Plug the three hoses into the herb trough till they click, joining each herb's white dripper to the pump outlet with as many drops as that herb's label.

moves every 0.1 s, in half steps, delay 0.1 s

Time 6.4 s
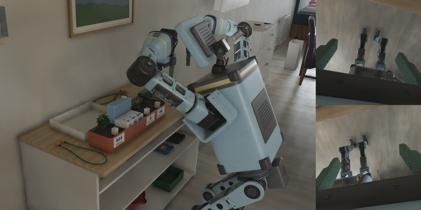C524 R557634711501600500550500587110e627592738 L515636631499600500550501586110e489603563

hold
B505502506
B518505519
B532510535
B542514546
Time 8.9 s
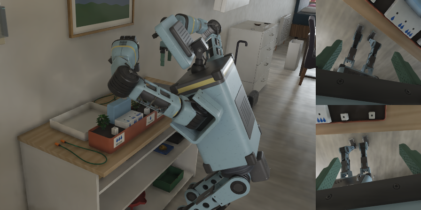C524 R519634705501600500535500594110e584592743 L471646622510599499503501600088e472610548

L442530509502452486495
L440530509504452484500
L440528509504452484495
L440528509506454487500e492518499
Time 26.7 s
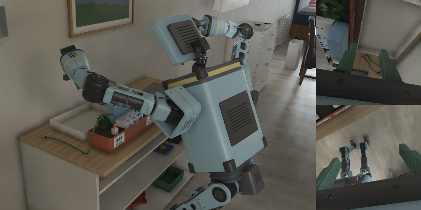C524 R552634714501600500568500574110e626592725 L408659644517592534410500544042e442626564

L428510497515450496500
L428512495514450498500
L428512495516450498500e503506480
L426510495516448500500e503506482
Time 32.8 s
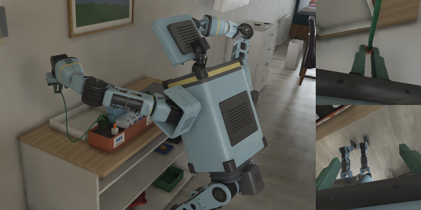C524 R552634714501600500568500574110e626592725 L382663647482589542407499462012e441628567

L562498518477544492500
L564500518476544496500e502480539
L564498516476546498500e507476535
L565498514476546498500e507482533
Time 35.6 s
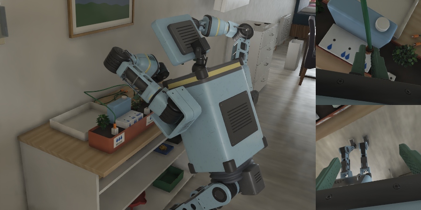C524 R552634714501600500568500574110e626592725 L478681669438577513521500598012e459610613

L502560498
L500538498
L500518500e505504509
L500506500
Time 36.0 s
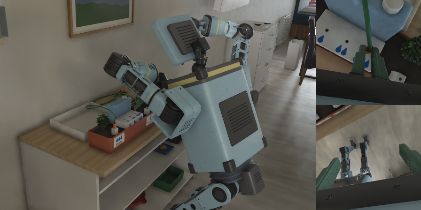C524 R552634714501600500568500574110e626592725 L478690669439578514522500598012e459614616

hold
hold
hold
hold
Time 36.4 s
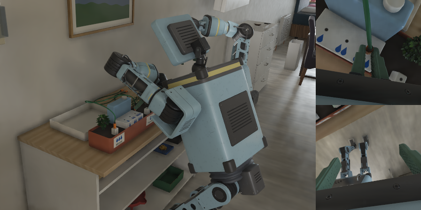C524 R552634714501600500568500574110e626592725 L478690669439578514522500598012e459614616

hold
L498510502
L496520501
L496526499
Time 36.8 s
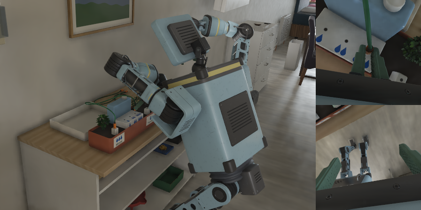C524 R552634714501600500568500574110e626592725 L477692669439578514522500598012e458615617

L498524500
L500516500
hold
L500514500498500498500
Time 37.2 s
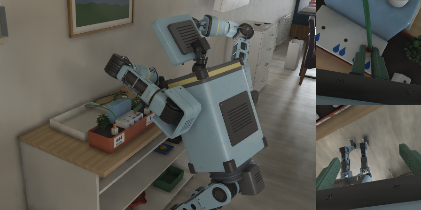C524 R552634714501600500568500574110e626592725 L477694669438577514522500598012e459617618

L498512500
hold
hold
L498516500
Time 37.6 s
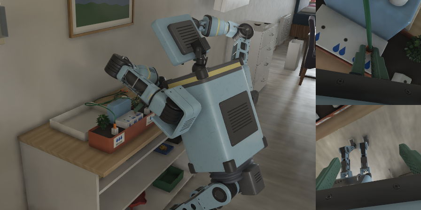C524 R552634714501600500568500574110e626592725 L477694669438577514522500598012e459617618

L498520500
L498526500
L498530500
L496534499
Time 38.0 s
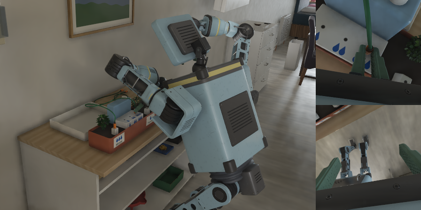C524 R552634714501600500568500574110e626592725 L478695669436576515521499598012e459617619

L496536499
hold
L498532498
L498528498
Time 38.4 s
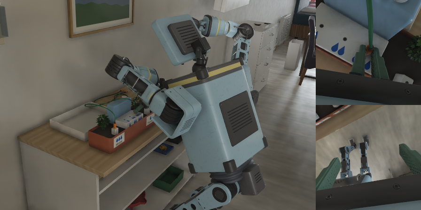C524 R552634714501600500568500574110e626592725 L477696669436575515522499598012e459618620

hold
L498526498
L500518500
L502508500
L502502500
L502496500
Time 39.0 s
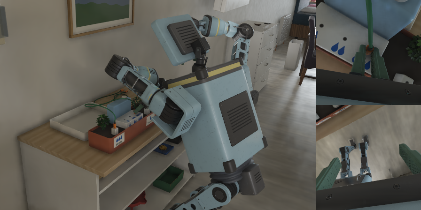C524 R552634714501600500568500574110e626592725 L477696669437577514521500598012e459618619

hold
hold
hold
L502498500500500500510
L500500500500500500512
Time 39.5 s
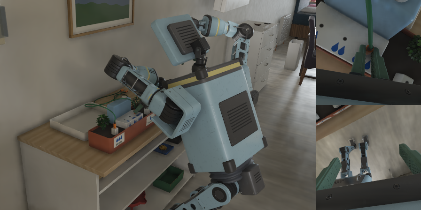C524 R552634714501600500568500574110e626592725 L477696669438577514522500598012e459618619

hold
L502500498500500500505
L517492493
L535480485500502500505
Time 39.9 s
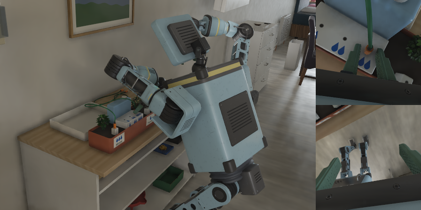C524 R552634714501600500568500574110e626592725 L478696669438577514522500598029e459617619

L537462467499516496500
L528448452498530490503
L505442444494540487500
L485442443492546485503e454472363
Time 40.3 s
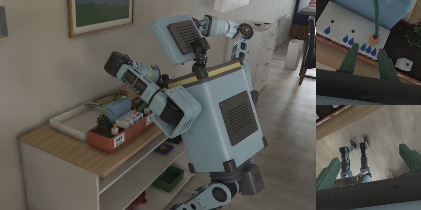C524 R552634714501600500568500574110e626592725 L485687661444580522536500593037e455611607

L466442442492546487500
L455438440492544487500
L445438437492542489500
L437436436491542491500e479572333
